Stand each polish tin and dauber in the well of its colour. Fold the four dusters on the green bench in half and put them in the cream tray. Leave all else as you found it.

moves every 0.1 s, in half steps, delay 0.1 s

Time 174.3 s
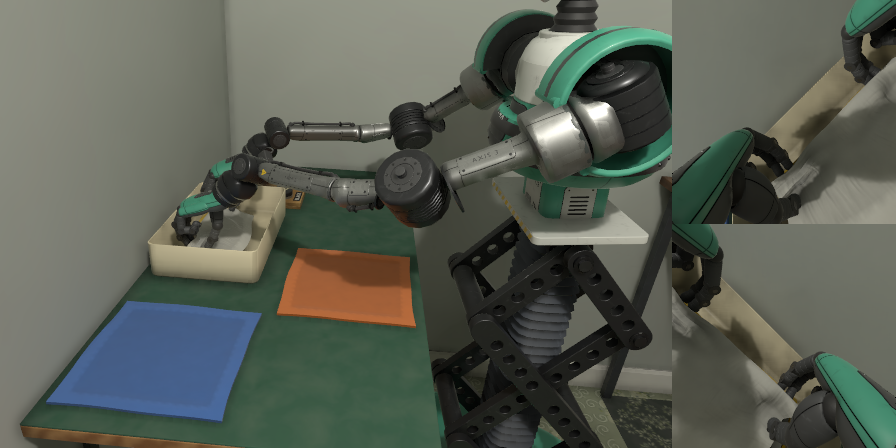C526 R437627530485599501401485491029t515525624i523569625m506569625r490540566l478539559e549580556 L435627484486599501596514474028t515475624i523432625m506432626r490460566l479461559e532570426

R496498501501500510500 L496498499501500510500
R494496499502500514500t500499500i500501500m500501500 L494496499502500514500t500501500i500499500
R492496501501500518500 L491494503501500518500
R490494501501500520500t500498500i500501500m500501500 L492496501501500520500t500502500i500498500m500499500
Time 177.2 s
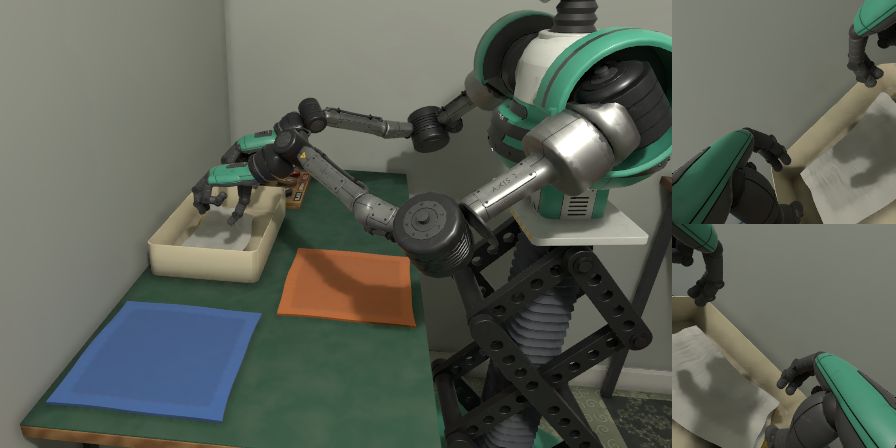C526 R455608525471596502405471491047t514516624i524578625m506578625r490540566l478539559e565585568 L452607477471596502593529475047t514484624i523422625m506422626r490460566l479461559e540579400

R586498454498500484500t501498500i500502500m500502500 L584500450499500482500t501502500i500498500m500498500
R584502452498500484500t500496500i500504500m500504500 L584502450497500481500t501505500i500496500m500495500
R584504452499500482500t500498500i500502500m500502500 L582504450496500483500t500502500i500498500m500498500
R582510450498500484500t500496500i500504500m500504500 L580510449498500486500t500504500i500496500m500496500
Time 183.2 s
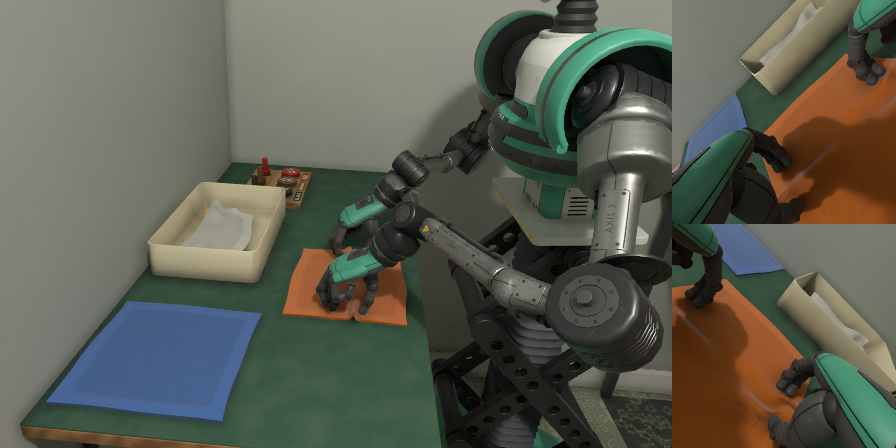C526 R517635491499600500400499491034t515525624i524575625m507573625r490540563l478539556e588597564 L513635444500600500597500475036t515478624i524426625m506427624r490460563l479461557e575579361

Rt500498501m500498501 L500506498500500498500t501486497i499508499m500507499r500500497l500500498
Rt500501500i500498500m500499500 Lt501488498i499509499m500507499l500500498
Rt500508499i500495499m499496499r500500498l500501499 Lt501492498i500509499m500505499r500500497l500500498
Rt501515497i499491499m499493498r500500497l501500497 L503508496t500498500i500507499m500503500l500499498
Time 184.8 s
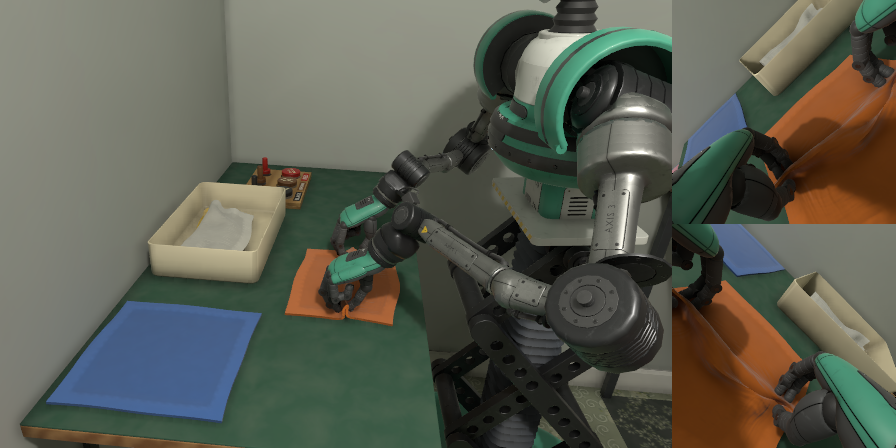C526 R516635491499600499400499491009t516540622i524565625m506564624r490542557l478542551e589597564 L512636444500600501597500475007t517457621i524433625m506439623r490460561l479460555e576579361

R504506503t500508497m500493498r500501499 L505508497r500499497l500499498
Ri499492498 Lt500495498i499508499l500499498
R504508503t501509497m500493498 Lt500494498m500505499r500499498l500499498
Ri499492498 Li499508498m499505498r500499498
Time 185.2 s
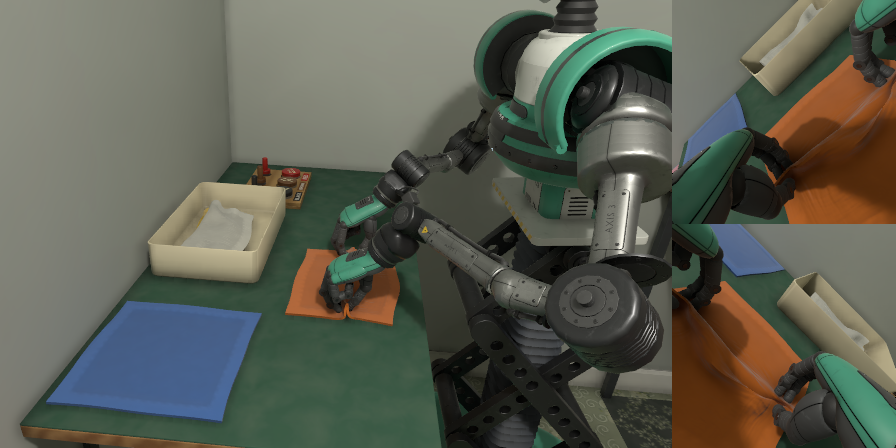C526 R516635491499600499400499491008t516540622i523564625m507563625r490543556l478542551e588597564 L512636444500600501597501475005t517457621i524434625m506440624r490459558l478459552e576579361

Lt499493498i499509498m499505498l500499499
Ri499492498m499493497 Lr499499499
Rm499492497 Lr499499499
Lt500493497i499509498m500506498
hold
Ri499492498
hold
R504506501t500510497
R504502501 L507506497
R504498501 L506500499
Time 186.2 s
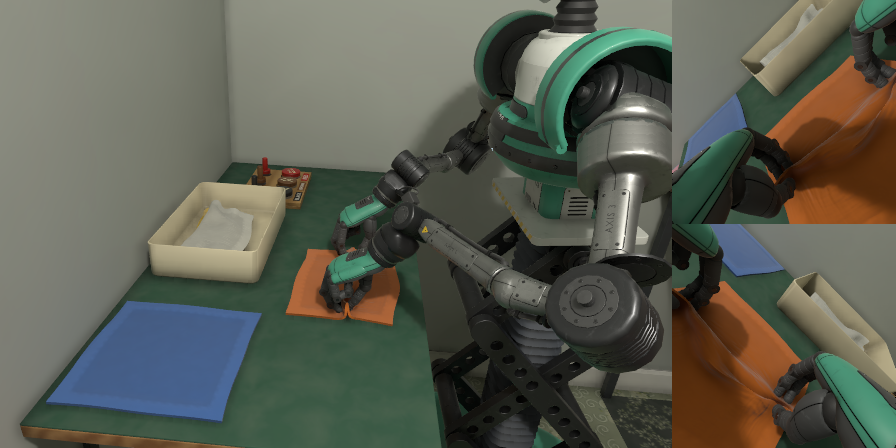C526 R516635491500600499400500491007t516541622i524562625m506562625r490543556l478542551e588597564 L512635444500600501597501475004t517457622i524435625m506440624r489457556l478458551e576579361

R504486501m500492497 L504488499t500492497
R502474500t501510496i499492497 L502474498i499508498
R498462500i499492498m500493498 L498464500m500506498
R496458501t501511496 L496458501
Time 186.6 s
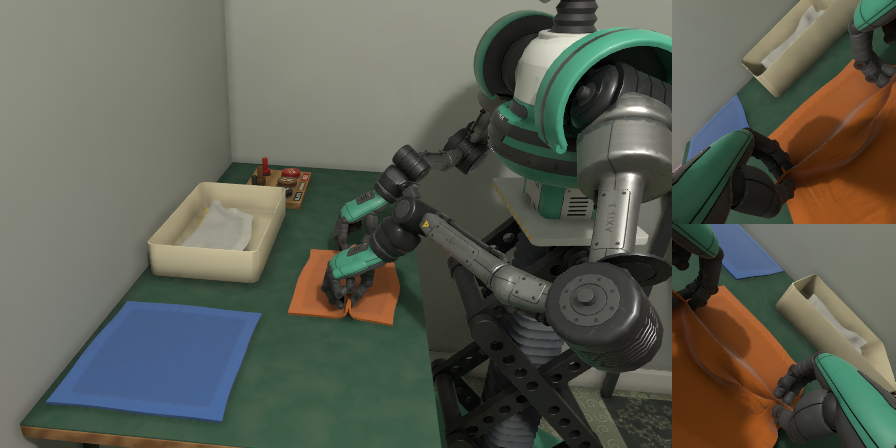C526 R517630491500600500400500491005t516540623i524561625m506560624r490543556l478542551e587597563 L513631444501600500597499475003t517457622i524438625m506440624r489457556l478458551e575578360

R494456501 L494456501t500491497m500507498
R492458501m499493498 L494456501
R492458499t501513495m499493497 L492458501i499507498
R492458501i499493497 L490458501t500490496m499507497
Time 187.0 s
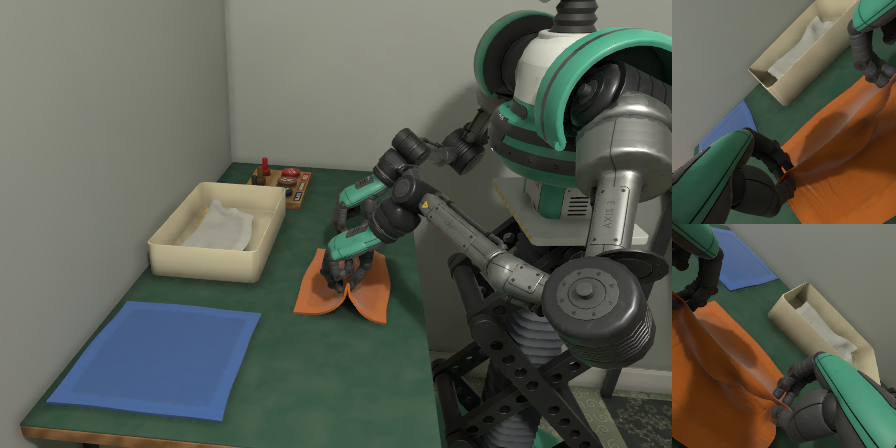C526 R515622491500600500400500491005t516540623i524560625m506560625r490543556l478542551e584597562 L511622444500600500597500475003t517457622i524438625m507441625r489457556l478458551e572576360

R490458502m500493497 L490458502
R487458504 L487458506
R485460506e474492498 L487460508
R482460510 L484460510
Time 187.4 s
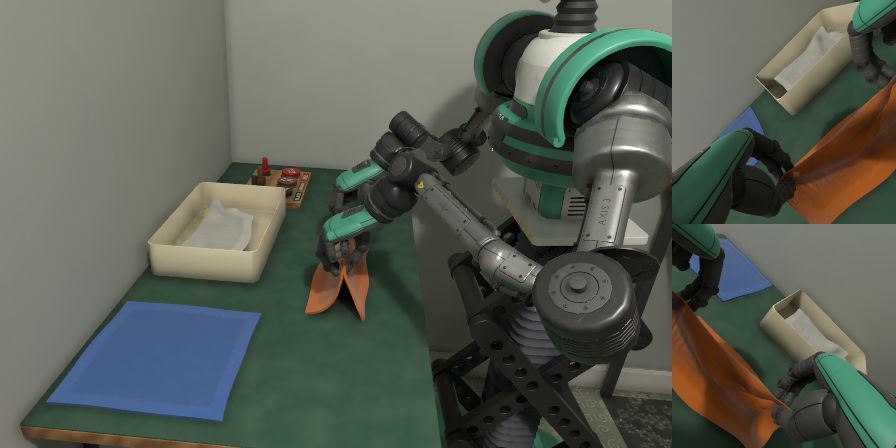C526 R513613491500600500400500491005t516540623i524560624m506559625r490543556l478542551e579596561 L509614445501600500597499475003t517457622i524438625m506441625r489457556l478458551e569575361

R482462513 L482462513
R482464513 L480464515
R480464515 L480464515
R480464515 L480466515
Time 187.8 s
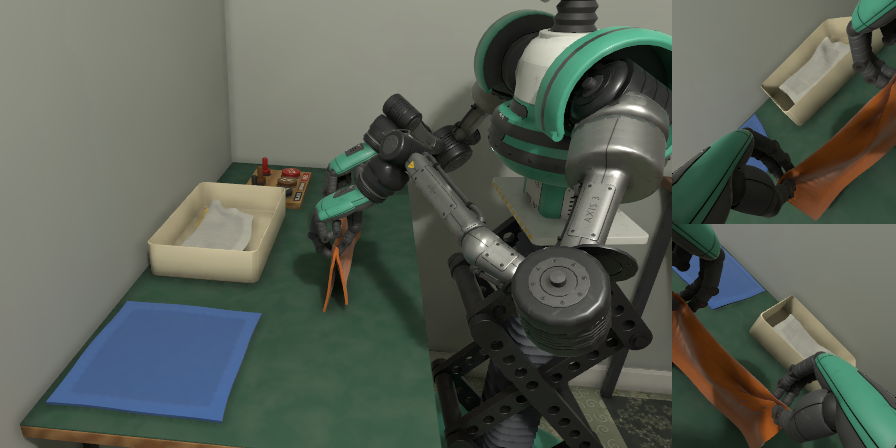C526 R509606494500600500400500491005t516540623i524560624m506559625r490543556l478542551e575594561 L505606448501600500597499475003t517457622i524438625m506441625r489457556l478458551e563576365

R480466515 L480466515
R480466515 L480466515
R482468513 L482468513e471494518
R484472512 L484474512e474492514
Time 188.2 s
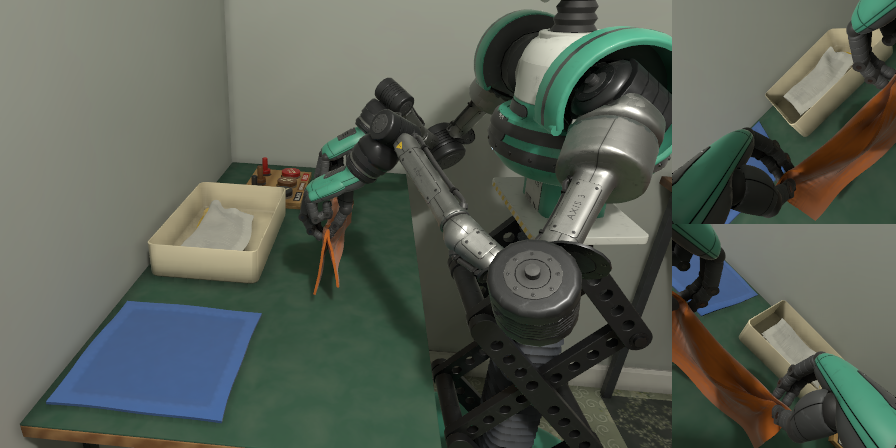C526 R505599497500600500400500491005t516540623i524560624m506559625r490543556l478542551e570593560 L501600450501600500597499475003t517457622i524438625m506441625r489457556l478458551e557576369

R489482508 L488480510
R493488505 L493488505
L498494502
hold
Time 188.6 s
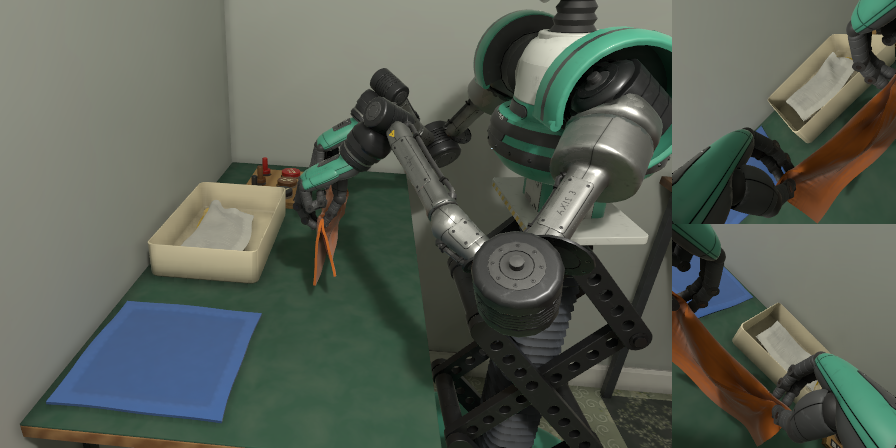C526 R503596498500600500400500491005t516540623i524560624m506559625r490543556l478542551e568592560 L499597452501600500597499475003t517457622i524438625m506441625r489457556l478458551e555575371

R500500500
hold
hold
hold
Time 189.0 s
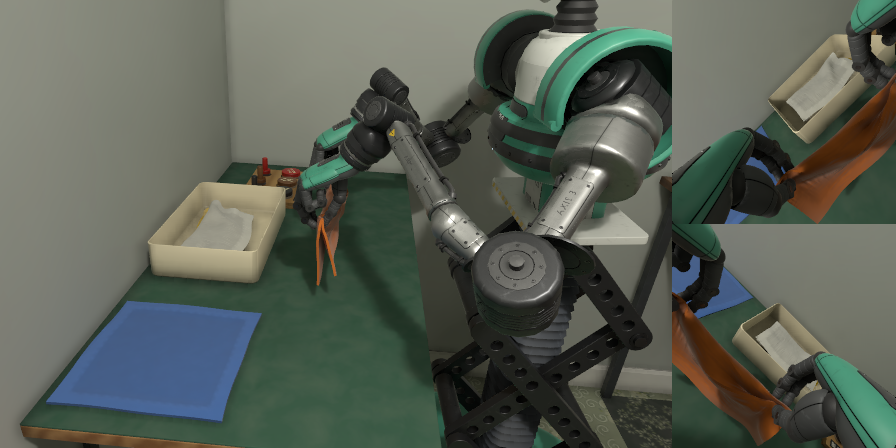C526 R503596498500600500400500491005t516540623i524560624m506559625r490543556l478542551e568592560 L499597452501600500597499475003t517457622i524438625m506441625r489457556l478458551e555575371

hold
hold
L500502500
hold
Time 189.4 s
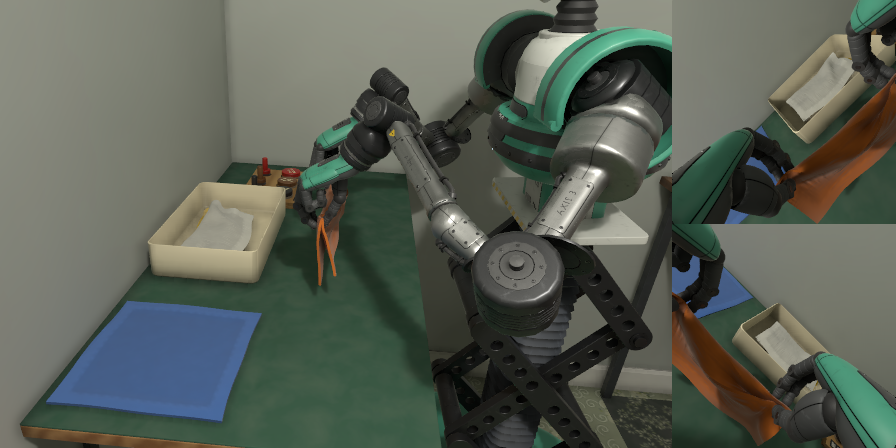C526 R503596498500600500400500491005t516540623i524560624m506559625r490543556l478542551e568592560 L499597452501600500597499475003t517457622i524438625m506441625r489457556l478458551e555575371

hold
hold
hold
hold
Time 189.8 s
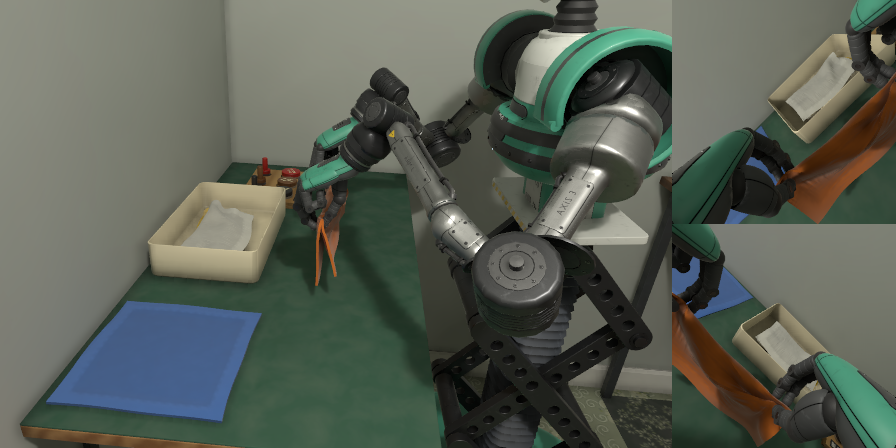C526 R503596498500600500400500491005t516540623i524560624m506559625r490543556l478542551e568592560 L499597452501600500597499475003t517457622i524438625m506441625r489457556l478458551e555575371

hold
hold
hold
hold
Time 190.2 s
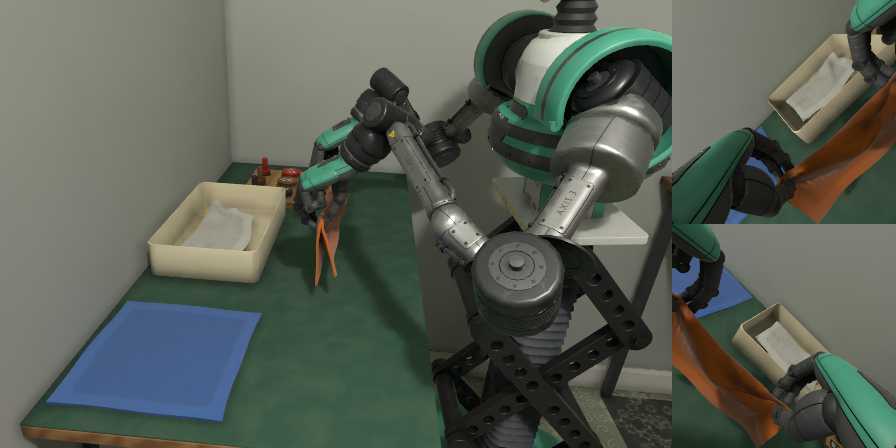C526 R503596498500600500400500491005t516540623i524560624m506559625r490543556l478542551e568592560 L499597452501600500597499475003t517457622i524438625m506441625r489457556l478458551e555575371

hold
hold
hold
hold
hold
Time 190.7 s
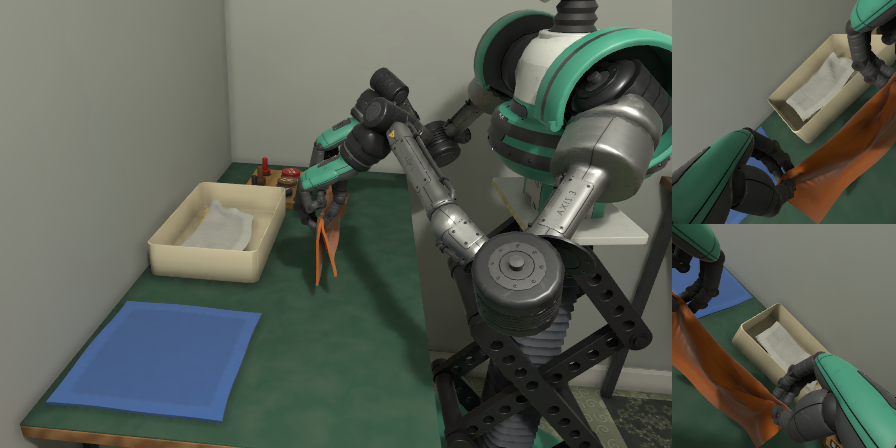C526 R503596498500600500400500491005t516540623i524560624m506559625r490543556l478542551e568592560 L499597452501600500597499475003t517457622i524438625m506441625r489457556l478458551e555575371

hold
hold
hold
R497498506 L497498504
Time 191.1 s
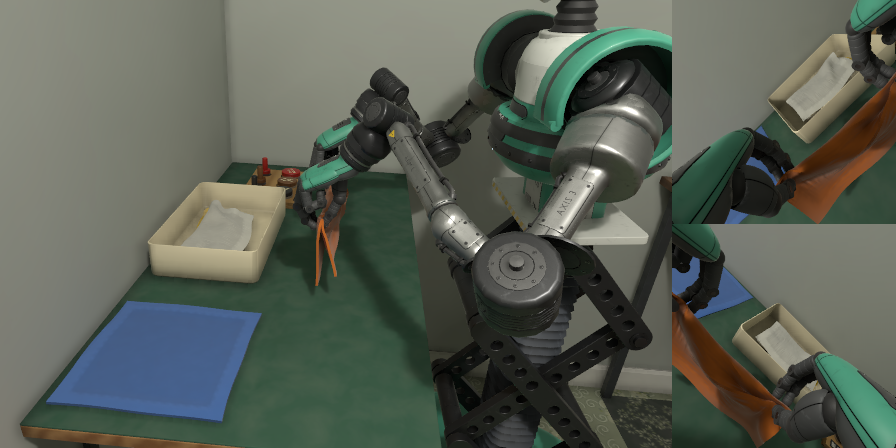C526 R503596498500600500400500491005t516540623i524560624m506559625r490543556l478542551e568592560 L499597452501600500597499475003t517457622i524438625m506441625r489457556l478458551e555575371

R494496511 L494496511
R487494520 L489492521
R481492530 L481490530
R476490539 L476488537
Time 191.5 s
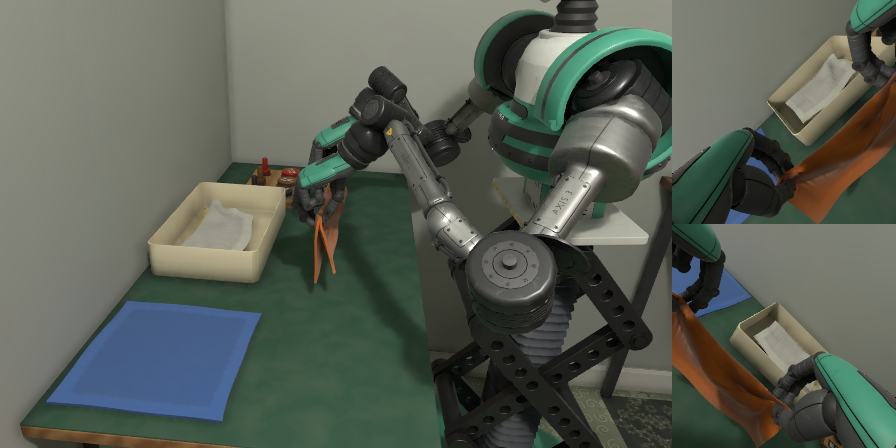C526 R501595501500600500400500491005t516540623i524560624m506559625r490543556l478542551e568591562 L497596455501600500597499475003t517457622i524438625m506441625r489457556l478458551e551576375

R473490543 L473486543
R471490544 L473486545
R473488545 L473486545
R473488545500500500500 L473486543500498500500
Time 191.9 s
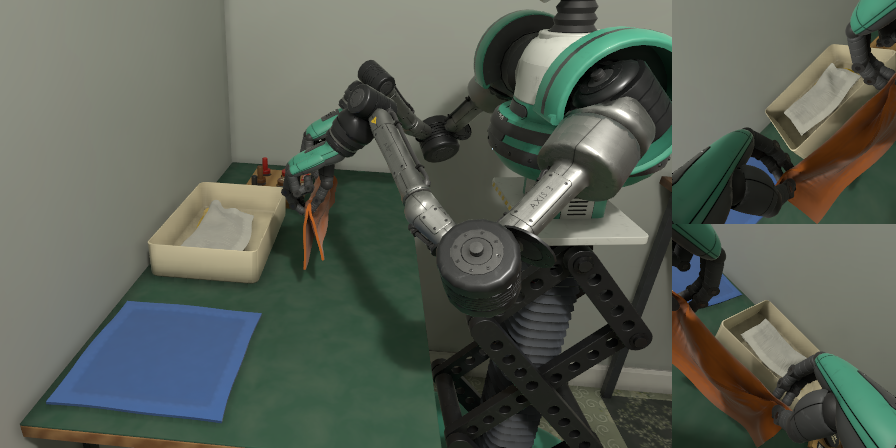C526 R495593509500600500400500491005t516540623i524560624m506559625r490543556l478542551e569589566 L492594463501600500597499475003t517457622i524438625m506441625r489457556l478458551e544576384

R473488545 L473486543
R471488544 L473486543
R471488544 L471486542
R466490539 L468488540
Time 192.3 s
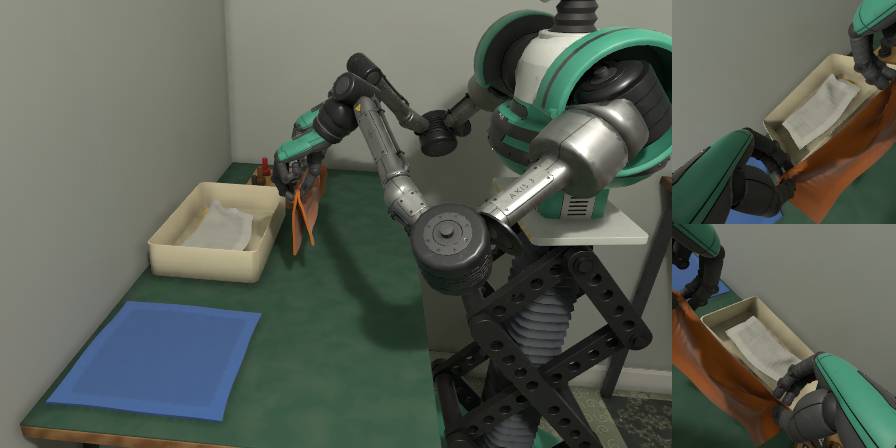C526 R490591518500600500400500491005t516540623i524560624m506559625r490543556l478542551e568586569 L486591472501600499597499475003t517457622i524438625m506441625r489457556l478458551e538575394

R462492535 L463490533
R456494526 L456492524
R453494517 L451494517
R450496513 L448496512
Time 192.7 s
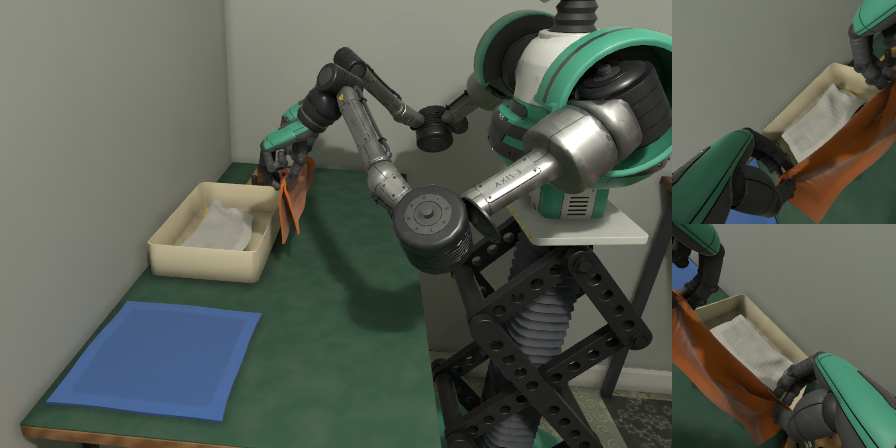C526 R481589525500600499400500491005t516540623i524560624m506559625r490543556l478542551e564584568 L478589478501600499597499475003t517457622i524438625m506441625r489457556l478458551e534572401

R450498511 L450498511
R448498510 L450498511
R450500511 L450500511
R450506511 L450504511
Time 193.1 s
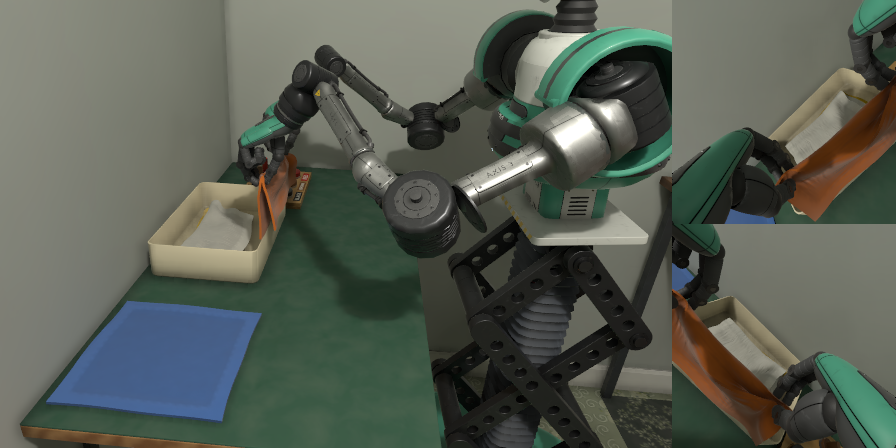C526 R471589527500600499400500491005t516540623i524560624m506559625r490543556l478542551e558581566 L467589481501600499597499475003t517457622i524438625m506441625r489457556l478458551e531569406

R454516509 L452514509
R463530507 L463528507e496494512
R475540504502498500500 L473542502
R490546501 L490548501
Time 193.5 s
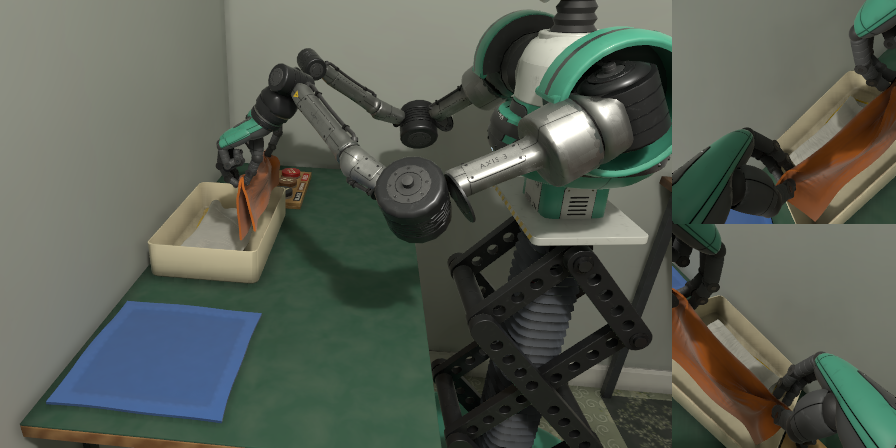C526 R462594529500600499400500491005t516540623i524560624m506559625r490543556l478542551e555581563 L458593482501600499597499475003t517457622i524438625m506441625r489457556l478458551e530567410

R502548500 L502548500
R514542498 L514542498
R522534499 L521532497
R520520499 L521522497
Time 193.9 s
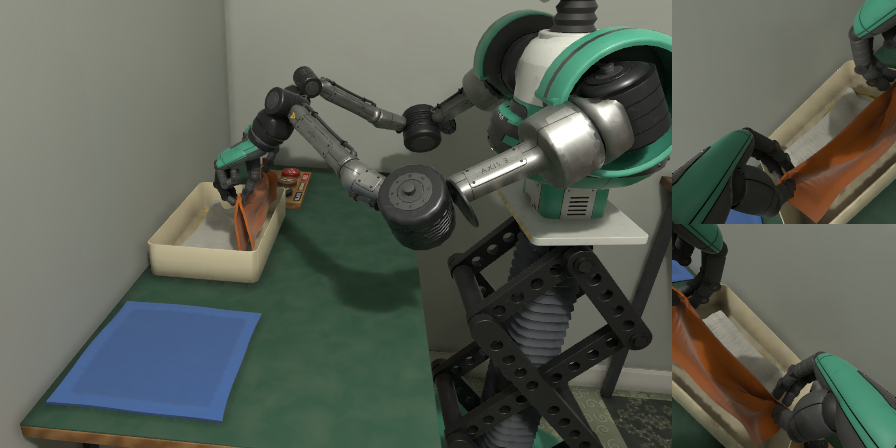C526 R463603529500600500400500490005t516540623i524560624m506559625r490543556l478542551e559584564 L459603482501600499597499475003t517457622i524438625m506441625r489457556l478458551e533572409

R514512498 L514514498
hold
hold
R500500500
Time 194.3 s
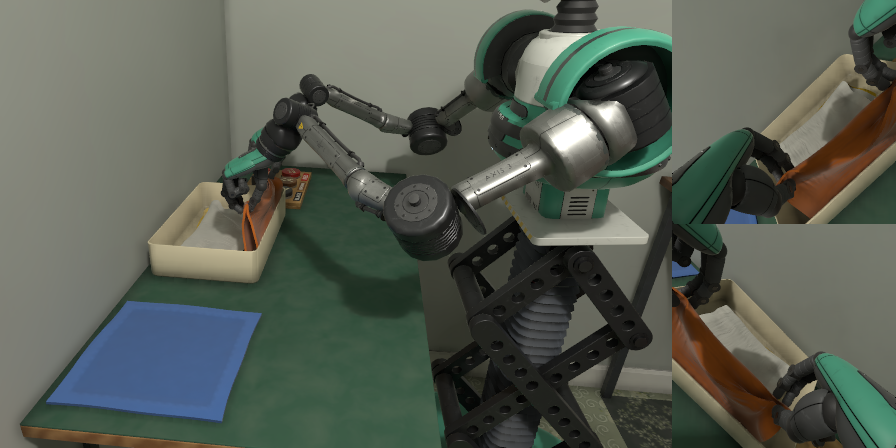C526 R465605529500600500400500490005t516540623i524560624m506559625r490543556l478542551e561585564 L461605482501600500597499476003t517457622i524438625m506441625r489457556l478458551e534573408

hold
hold
hold
hold
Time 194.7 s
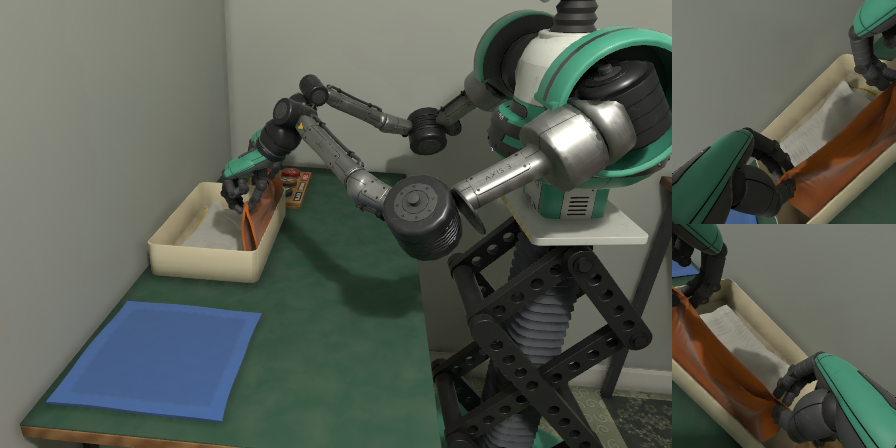C526 R465605529500600500400500490005t516540623i524560624m506559625r490543556l478542551e561585564 L461605482501600500597499475003t517457622i524438625m506441625r489457556l478458551e534573408

hold
hold
hold
hold
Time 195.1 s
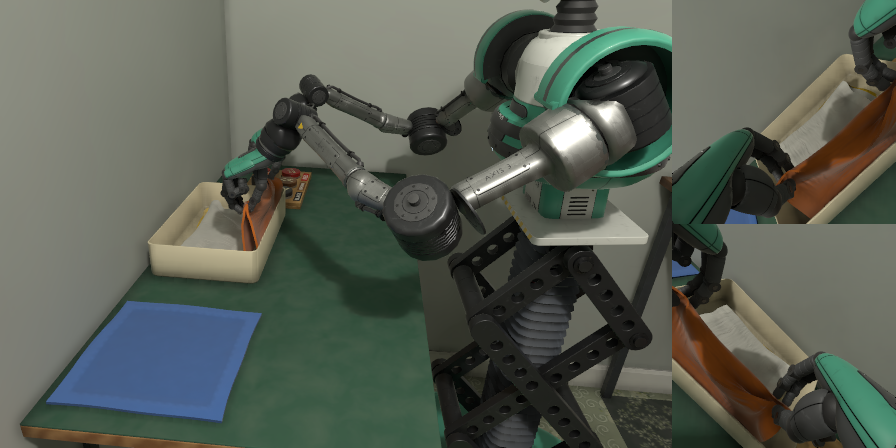C526 R465605529500600500400500490005t516540623i524560624m506559625r490543556l478542551e561585564 L461605482501600500597499475003t517457622i524438625m506441625r489457556l478458551e534573408

hold
hold
hold
hold
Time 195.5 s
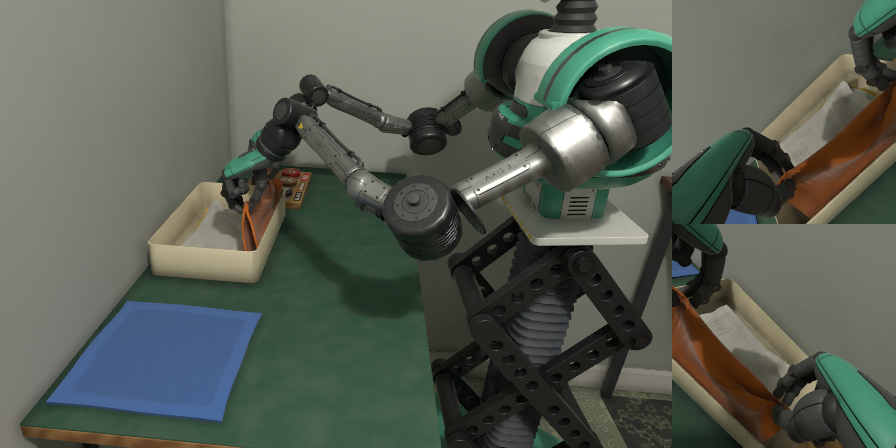C526 R465605529500600500400500490005t516540623i524560624m506559625r490543556l478542551e561585564 L461605482501600500597499475003t517457622i524438625m506441625r489457556l478458551e534573408

hold
hold
hold
hold
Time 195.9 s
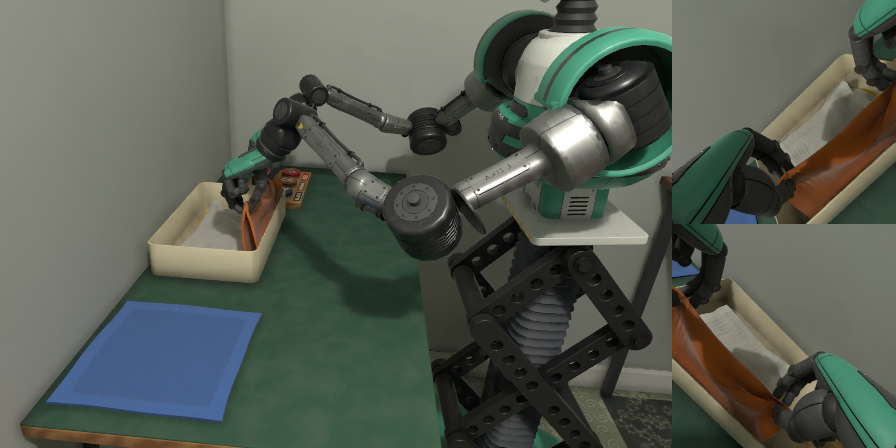C526 R465605529500600500400500490005t516540623i524560624m506559625r490543556l478542551e561585564 L461605482501600500597499475003t517457622i524438625m506441625r489457556l478458551e534573408

hold
hold
hold
hold
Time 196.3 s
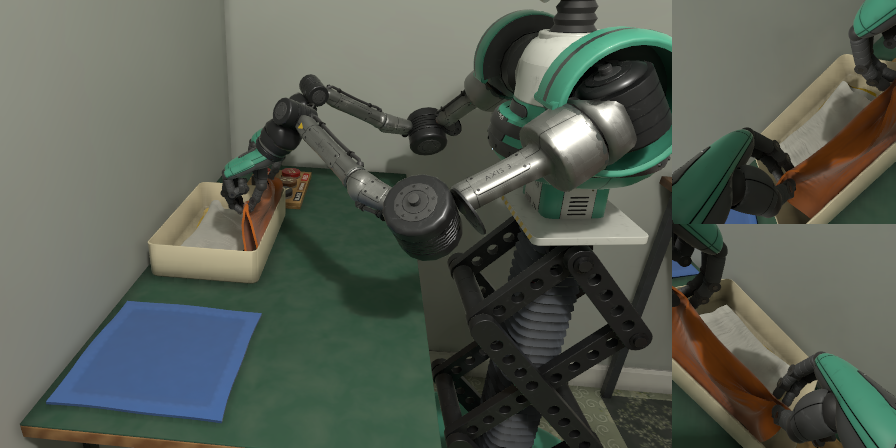C526 R465605529500600500400500490005t516540623i524560624m506559625r490543556l478542551e561585564 L461605482501600500597499475003t517457622i524438625m506441625r489457556l478458551e534573408

R498502500 L500502500
R498504500498500500500 L498506500
R496510499 L496512501
R494516501 L494516501
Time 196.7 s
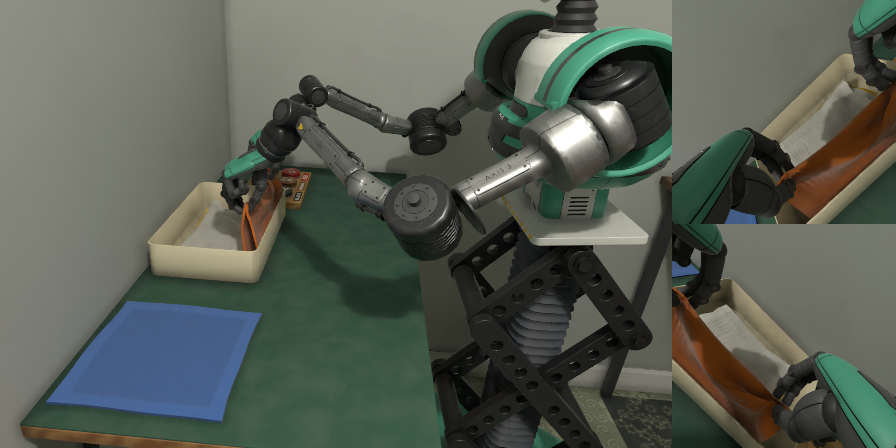C526 R465606528500600499400500490005t516540623i524560624m506559625r490543556l478542551e561585564 L461606482501600499597499476003t517457622i524438625m506441625r489457556l478458551e534573408

R492520501 L492520501
R490522501 L490522501
R486520500 L488522502
R484518500 L484518502
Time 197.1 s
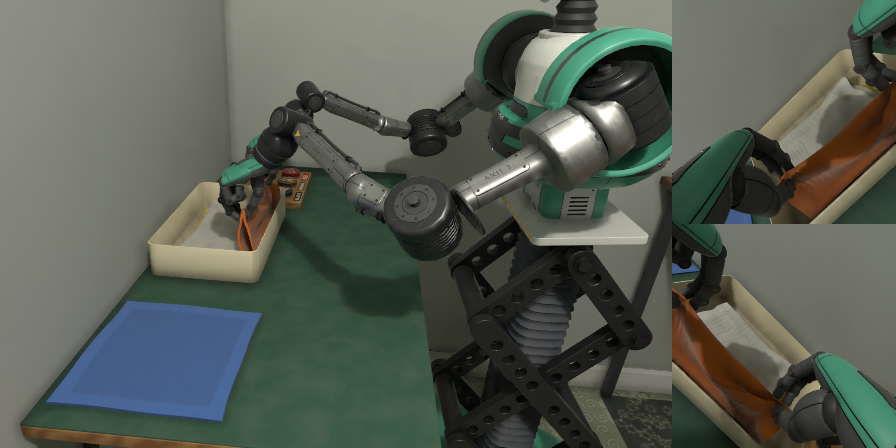C526 R463610529501600499400500490005t516540623i524560624m506559625r490543556l478542551e561586563 L459610482501600499597499475003t517457622i524438625m506441625r489457556l478458551e534574409

R480512501 L480512501502500502500
R475506502500500502500 L477506503
R473502502 L475504502
R475504502502500502500 L475504502
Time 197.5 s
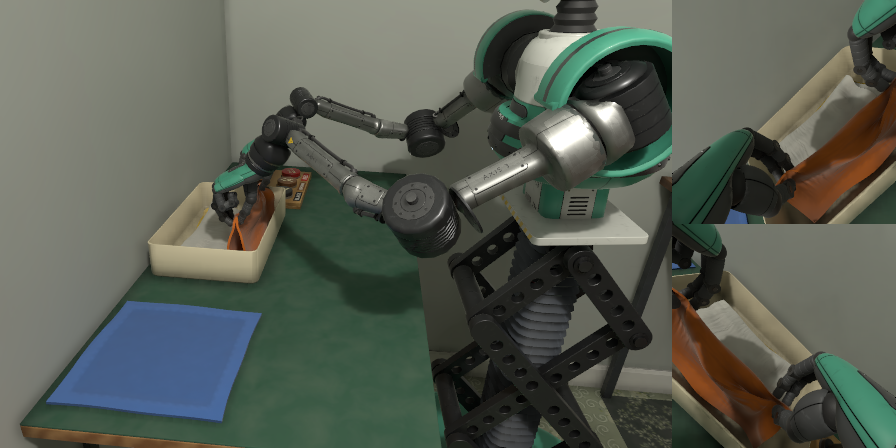C526 R458613529500600499400500490005t516540623i524560624m506559625r490543556l478542551e558585560 L455613483500600500597500475003t517457622i524438625m506441625r489457556l478458551e533573412

R475506502502500502500 L475506502500500502500
R478508501499500504500 L476508500499500504500
R478508501499500504500 L478510501
R477510503501500504500 L477510503501498504500
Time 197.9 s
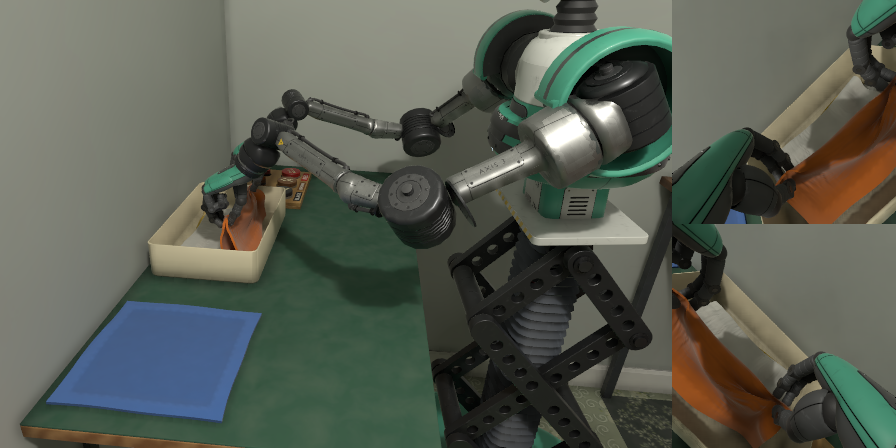C526 R453614529498600499400498490005t516540623i524560624m506559625r490543556l478542551e555584558 L449614483499600500597501475003t517457622i524438625m506441625r489457556l478458551e532572415

R477510503 L477510503
R480514501499500504500 L478512501501500504500
R480514501499500504500 L480514501
R481516503501500504500 L482516501499500506500
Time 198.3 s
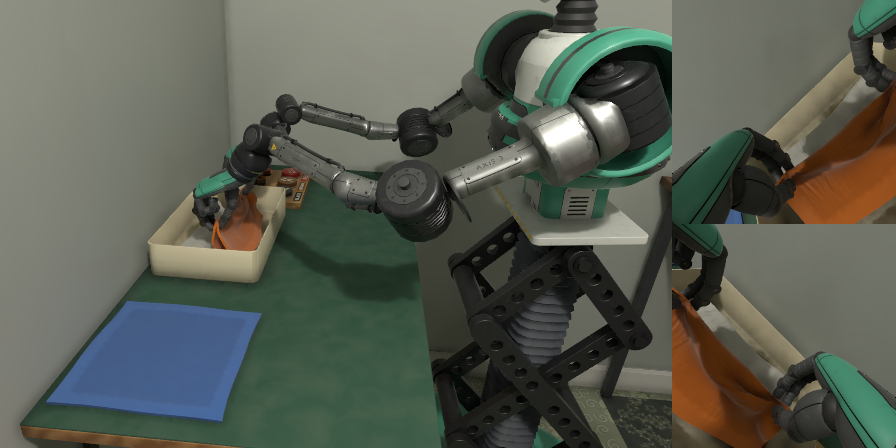C526 R448617529496600499401496490005t516540623i524560624m506559625r490543556l478542551e553584556 L445617484497600501597503476003t517457622i524438625m506441625r489457556l478458551e532571418

R482516501501500506500 L484516502
R482518499 L484518502501500506500
R484520500499500504500 L484518502
R486518502501500506500 L486522500501500504500
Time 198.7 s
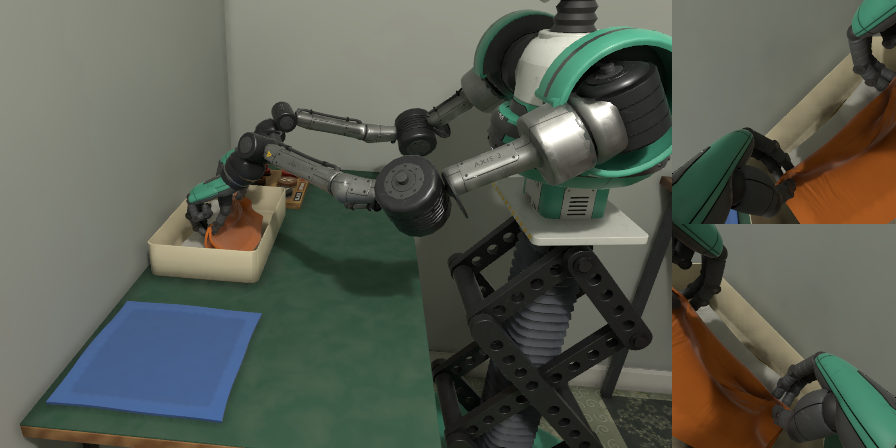C526 R444621530493600500401493490005t516540623i524560624m506559625r490543556l478542551e552584554 L441621484493600501597507476003t517457622i524438625m506441625r489457556l478458551e532570421

R488518502501500506500 L488518502499500506500
R492516501 L490518501499500506500
R494512501499500504500 L494510501
R496506499 L496508499502500502500
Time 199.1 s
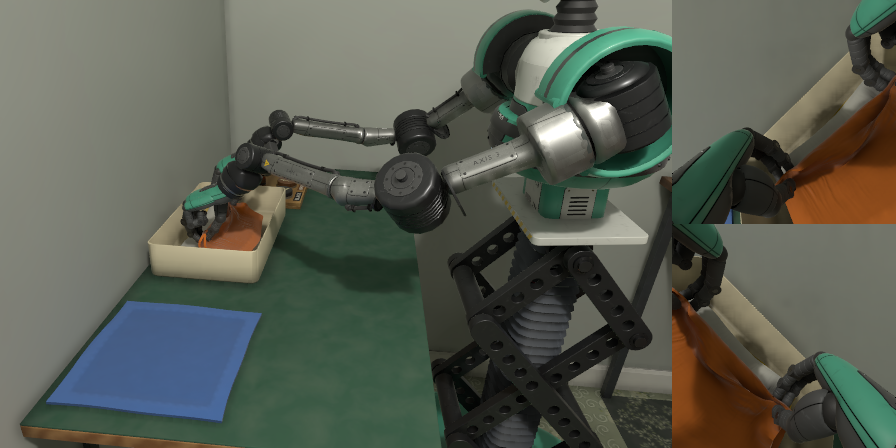C526 R442624530491600500401491490005t516540623i524560624m506559625r490543556l478542551e552584553 L438624484490600500597510476003t517457622i524438625m506441625r489457556l478458551e532570423

hold
R500500500
R500500500
hold
Rt501512495i498493498
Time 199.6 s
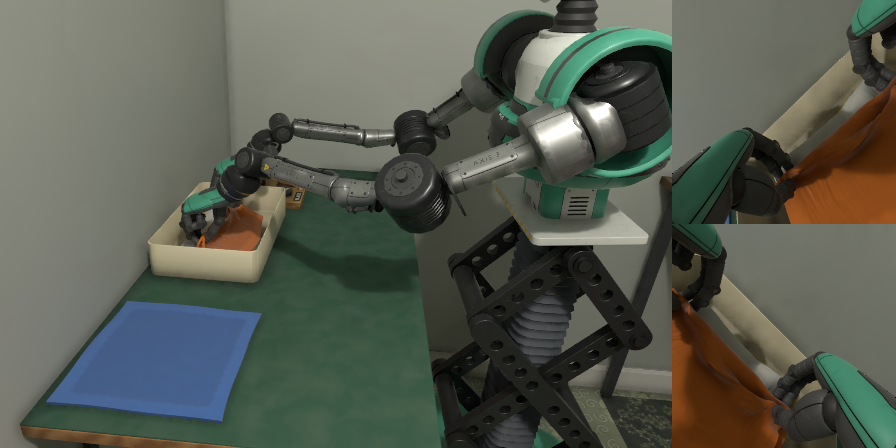C526 R441625530489599500401489490005t516540623i523560625m506559625r490543556l478542551e552585553 L438625484489599501596510476003t517457622i524438625m506441625r489457556l478458551e532571423

Rt500506497i499497499m500497498r500499502l500499501 Lt499497499i499504499m500503498r500501502l500501501
Rt499494501i500504501m500504500r500498506l500499502 Lt498509501i500498499m500495499r501502506l501501503
Rt499486502i500509501m500509501l501498507 Lt498517502i500493500m500491500r501503506l501502507
Rt499485502i500509501m500509501l501499504 Lt498518502m501490501r500501507l501502506
Rr500500502 Li500495501m500494501
Rt500496500r500500502l500500502 Lt500505500m500498500r500499503l500500502
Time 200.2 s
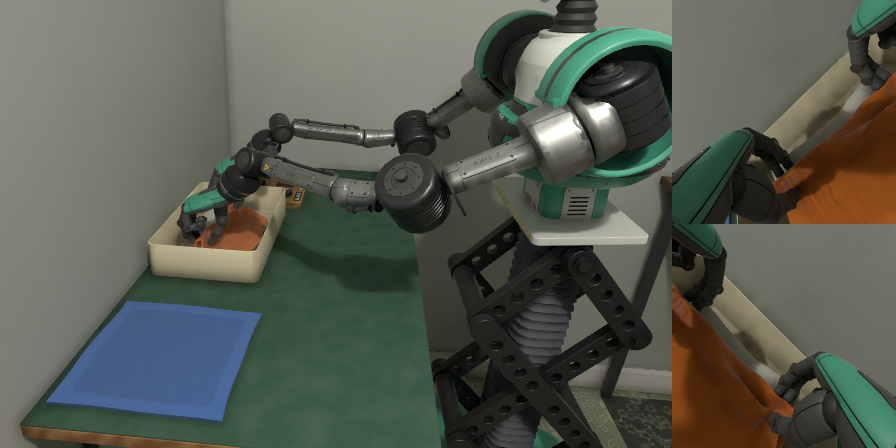C526 R441625530489599500401489490027t515526625i523569626m507568625r490541562l479540556e552585553 L438625484489599501596511476027t515474624i524432625m506431625r490460564l479461558e532571423

Rr500500502 Lt500501500
Rr500500502 Lr500500501
Rr500500502l500500501
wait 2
R500498500502500502500r500500501l501499501 L500498500500500502500
